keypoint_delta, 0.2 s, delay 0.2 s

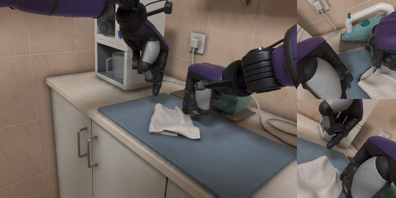R 155 332 764, -18 91 38, -18 -41 89, 0, tips 37 77 141, 30 83 218, 11 76 130, -17 70 116, -39 68 105. L 40 280 802, 8 99 -14, -43 -10 -90, 0, tips 36 -77 140, 30 -84 218, 11 -76 130, -18 -70 116, -39 -68 105. Camera 1204, 3 37 93, 100 -7 0

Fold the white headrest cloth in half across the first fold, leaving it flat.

R495502502500500500500500500t501500500i499506502m500500501r500500501l500500500 L500500500498500497502501505t500500500i500500500m500500500r500500500l500500500
